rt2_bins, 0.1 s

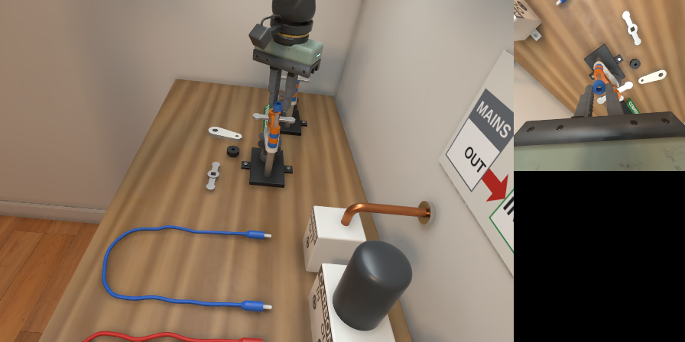R 725 -123 199, 4 0 -100, -17 99 0, 18. Base. Camera 252 -438 493, 62 45 -64, 66 -75 10

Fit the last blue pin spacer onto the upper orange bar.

0 128 128 127 129 127 129 255 128 128 128
